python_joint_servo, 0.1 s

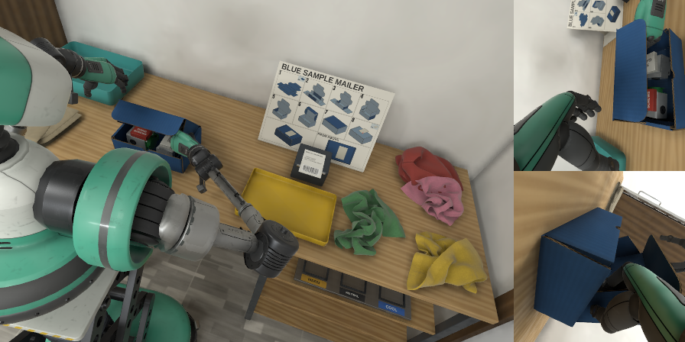R joints 25 57 -48 111 27 -2 -56, 540 -133 98, 97 8 -25, -8 100 1, 0, tips 15 37 123, 21 49 124, 4 48 124, -12 47 121, -27 48 108. L joints 38 13 -22 124 20 -100 -27, 505 101 238, 39 29 -87, -61 79 -1, 80, tips 15 1 125, 22 -95 126, 4 -94 126, -13 -95 122, -28 -95 107. Torso joints 255. Base. Camera -229 -397 854, 67 1 -75, 17 -98 14
right.servo_j([0.431, 1.003, -0.830, 1.943, 0.463, -0.028, -0.971])
right.gripper.move(0.000)
right.move_thumb(0.015, 0.037, 0.123)
right.move_index(0.021, 0.049, 0.124)
right.move_middle(0.004, 0.048, 0.124)
right.move_ring(-0.012, 0.047, 0.121)
right.move_little(-0.027, 0.048, 0.108)
left.servo_j([0.658, 0.224, -0.377, 2.166, 0.351, -1.747, -0.476])
left.gripper.move(0.080)
left.move_thumb(0.015, 0.001, 0.125)
left.move_index(0.022, -0.095, 0.126)
left.move_middle(0.004, -0.094, 0.126)
left.move_ring(-0.013, -0.095, 0.122)
left.move_little(-0.028, -0.095, 0.107)
torso.move(0.255)
base.move(0.000, 0.000, 0.000)

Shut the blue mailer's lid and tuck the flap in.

right.servo_j([0.447, 1.004, -0.849, 1.937, 0.470, -0.028, -0.966])
right.move_thumb(0.020, 0.068, 0.107)
right.move_index(0.019, 0.028, 0.111)
right.move_middle(0.005, 0.039, 0.119)
right.move_ring(-0.012, 0.045, 0.120)
right.move_little(-0.028, 0.049, 0.109)
left.servo_j([0.798, 0.180, -0.495, 2.024, 0.332, -1.828, -0.262])
left.gripper.move(0.087)
left.move_thumb(0.015, 0.004, 0.125)
left.move_index(0.021, -0.097, 0.126)
left.move_middle(0.004, -0.097, 0.126)
left.move_ring(-0.013, -0.098, 0.122)
left.move_little(-0.028, -0.098, 0.105)
